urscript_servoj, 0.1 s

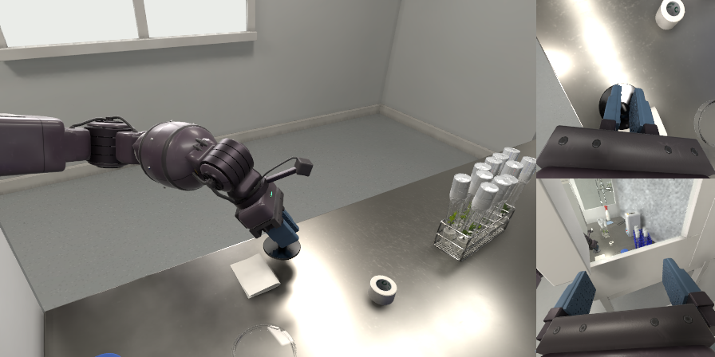R joints 94 22 -19 136 -130 74 24, 543 89 368, 30 95 -7, 95 -30 4, 94. L joints -7 63 57 93 -130 71 36, 468 829 67, 34 50 -79, 83 -56 0, 15. Torso joints 81. Camera 871 557 487, -74 42 -53, 48 87 2
servoj([1.6406, 0.3923, -0.3269, 2.3746, -2.2760, 1.2842, 0.4112]) # right
rq_move(0) # right
servoj([-0.1135, 1.0953, 0.9977, 1.6230, -2.2623, 1.2321, 0.6276]) # left
rq_move(214) # left
set_torso([0.081])

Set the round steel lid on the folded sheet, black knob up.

servoj([-0.1185, 1.0698, 0.9646, 1.7646, -2.3074, 1.2859, 0.7439]) # left
rq_move(254) # left
